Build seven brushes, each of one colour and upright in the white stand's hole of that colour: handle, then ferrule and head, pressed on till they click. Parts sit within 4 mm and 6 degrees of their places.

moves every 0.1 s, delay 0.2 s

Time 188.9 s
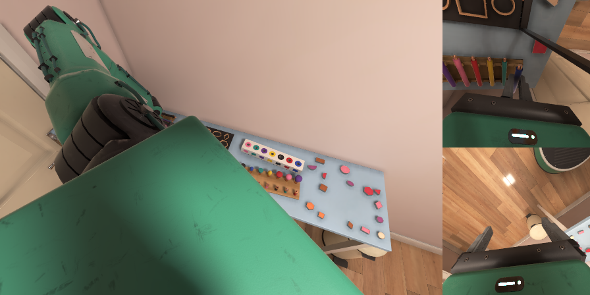C557 R656657178499600500438500579110e617539122 L415697391475597492462482409012e406561365 E552557

L569476496492501481500
L570481495493501482500
L571485493493500483500
L571488493493500483500
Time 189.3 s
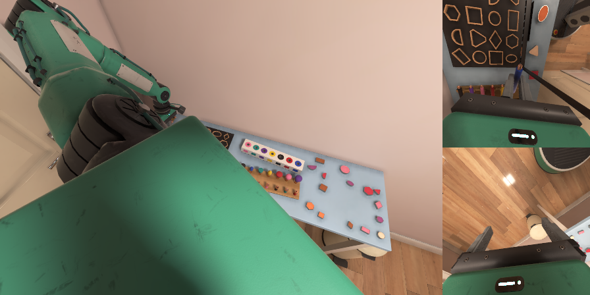C557 R656657178499600500438500579110e617539122 L441685390502598480456483412012e402554363 E552557

L571491492494501484500
L570493491494501485500
L570494491494501486500
L569495491495500486500
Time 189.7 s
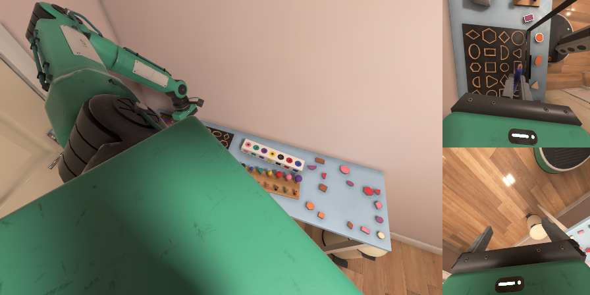C557 R656657178499600500438500579110e617539122 L471681387524593471451486414012e406559366 E552557

L569497490495500487500e529522515
L569498489495501487500e531523514
L570499488495501487500
L568502486495500488500
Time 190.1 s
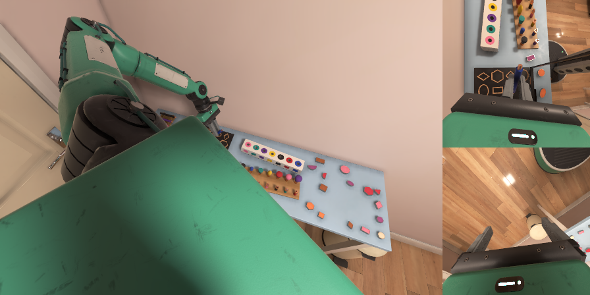C557 R656657178499600500438500579110e617539122 L500679383541584464448489415012e415568371 E552557

L568502486496500488500
L567502486496500488500
L566503486496500488500
L566505485496500489500e544532502
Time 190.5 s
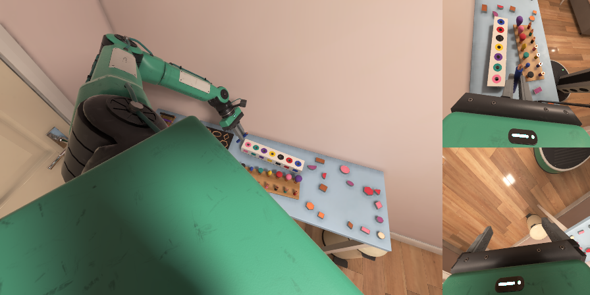C557 R656657178499600500438500579110e616539121 L529680378554573458446492416012e429580375 E552557

L566506483496500489500
L566506482496501489500e544540491
L564508481496500490500e543544485
L563509480496500490500e545546479
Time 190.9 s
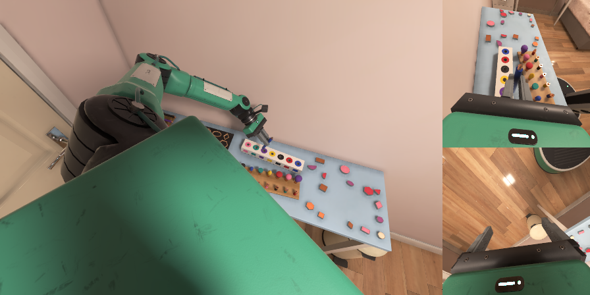C557 R656657178499600500438500579110e616539121 L558682371565560453444495417012e446593376 E552557

L561510479497500490500
L556510479497500491500
L542508484498500493500e537530476
L526505490499500496500
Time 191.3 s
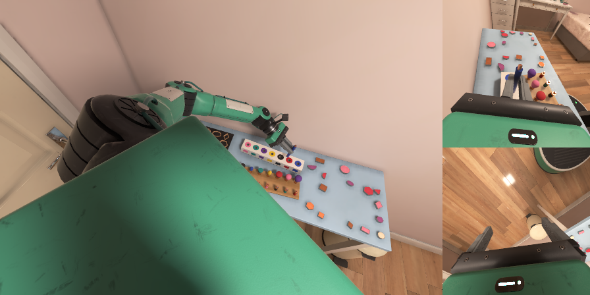C557 R656657178499600500438500579110e616539121 L584687363572547449443499418012e465611368 E552557

L510503495499499498500
hold
hold
hold
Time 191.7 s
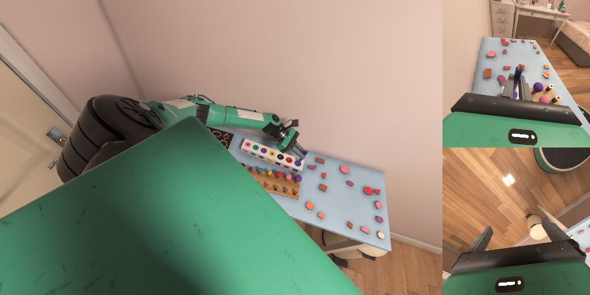C557 R655657178499600500438500579110e616539121 L594689359574542448443500418012e475619362 E552557

hold
hold
hold
hold
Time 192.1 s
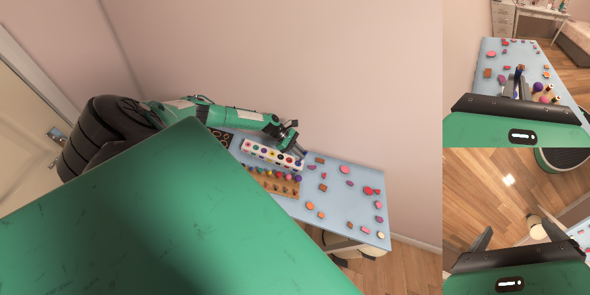C557 R656657178499600500438500579110e616539121 L594689359574542448443500418012e475620361 E552557

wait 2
L499499500
hold
L499500500
L499503500
L499507500
L499512499
L499516499
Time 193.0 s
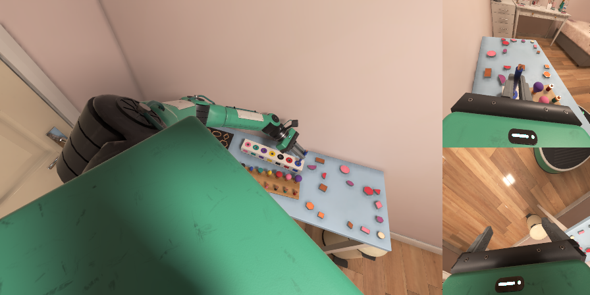C557 R656657178499600500438500579110e616539121 L594689359574542448443500418012e476620361 E552557

L498519500501500500500
L499519500
L499516500
L499510500
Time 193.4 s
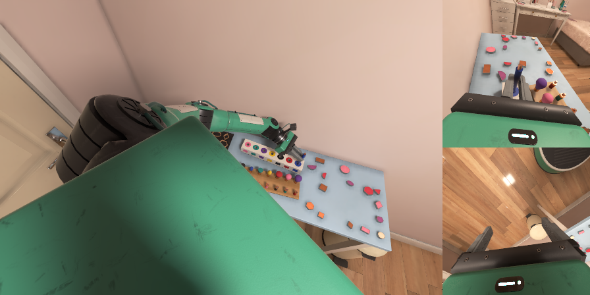C557 R656657178499600500438500579110e616539121 L594695359574542448443500418012e479623358 E552557

L499505500
hold
L499500501500500500515
L499499501500500500510
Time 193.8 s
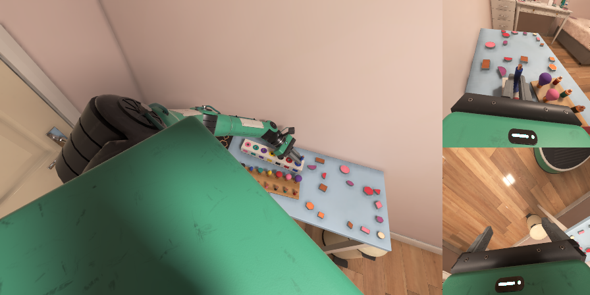C557 R656657178499600500438500579110e616539122 L594701359574543449443500418012e482625355 E552557

hold
hold
L497498500
L494497502
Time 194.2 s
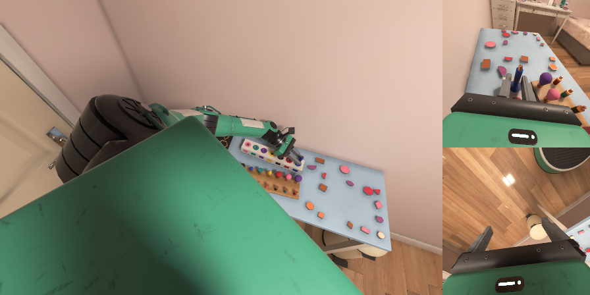C557 R656657178499600500438500579110e616539121 L594701359574543449443500418022e483625355 E552557

L486496506500500501500
L473495511502500503500
L458497515504499507500
L446499517505498511500e456477524
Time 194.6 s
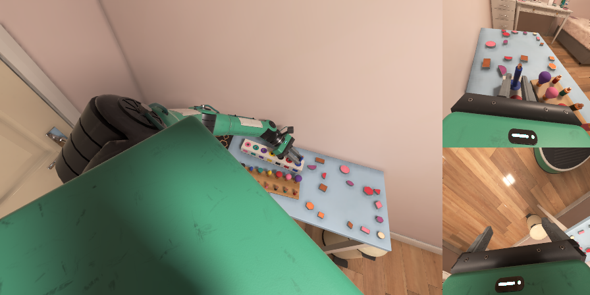C557 R655657178499600500438500579110e616539122 L592700360574543449443500418022e480625356 E552557

L438502518506498513500e455470525
L435502519507499514500
L434502518508499515500
L435501519508498516500
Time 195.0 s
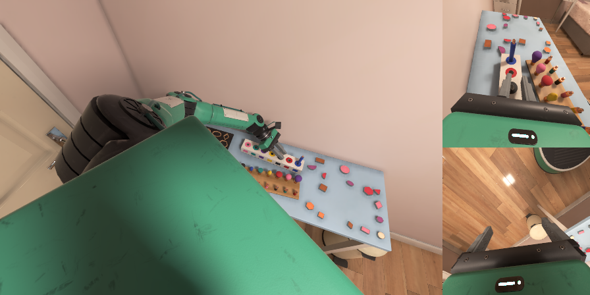C557 R656657178499600500438500579110e616539121 L572700367568557454445498416022e462616365 E552557

L435500519508498516500
L435500520508498516500
L434500519508498516500e474465510
L434500520508498517500e477466508
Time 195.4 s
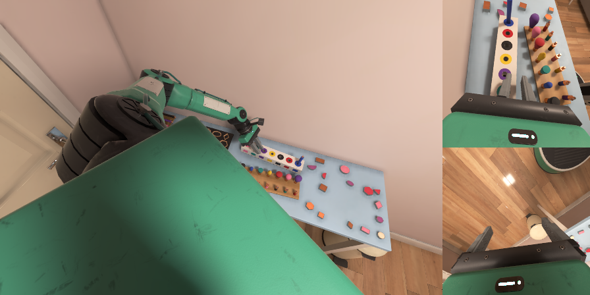C557 R656657178499600500438500579110e616539121 L545701375554576464448496415022e445601372 E552557

L434500520508499517500e479470505
L434499520508499517500
L434499519508498517500
L433499519508498517500
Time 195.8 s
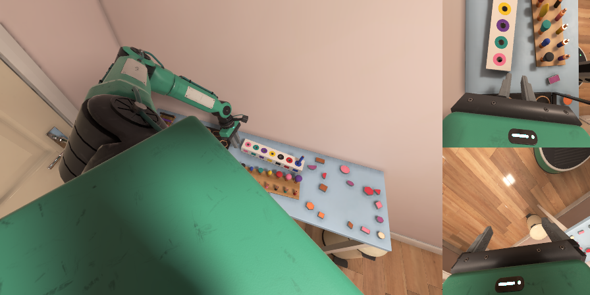C557 R656657178499600500438500579110e616539121 L517701383535590475452494413022e434587375 E552557

L434499520509498517500
L434499521509498517500
L433499520509498517500
L433499520509498517500
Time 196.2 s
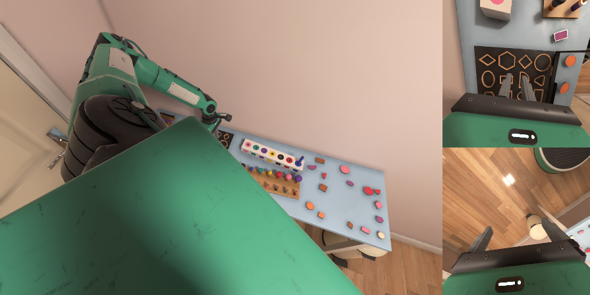C557 R656657178499600500438500579110e616539121 L490701392513598487456494411022e425578374 E552557

L433499520509498518500
L433499520509498518500
L434499520509498518500
L434501520509498518500
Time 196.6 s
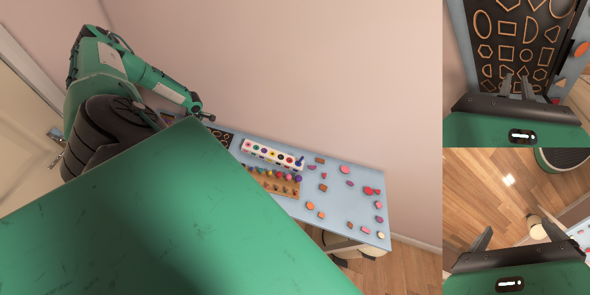C557 R656657178499600500438500579110e616539121 L462701401489599500460495409022e418573372 E552557

L435503521510497519500e503503501
L439506519510497519500
L451507517509498516500
L466508511506499512500
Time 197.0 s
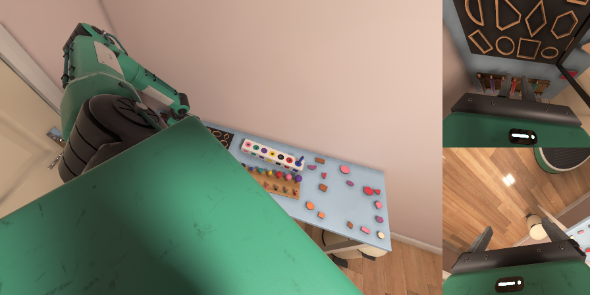C557 R656657178499600500438500579110e617539121 L438701408467594510463497407022e417572371 E552557

L481506506504499508500
L493503502
hold
hold
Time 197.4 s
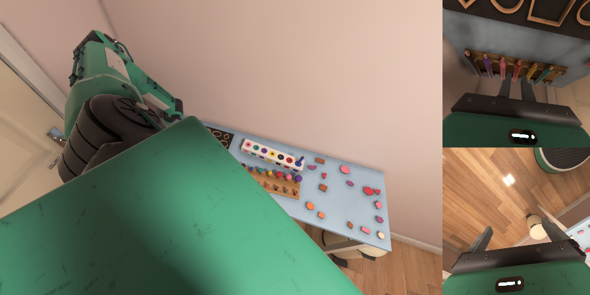C557 R656657178499600500438500579110e617539121 L419705415447583519466500406022e420577372 E552557

hold
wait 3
L498503499
L495507500
L491513501500501500500
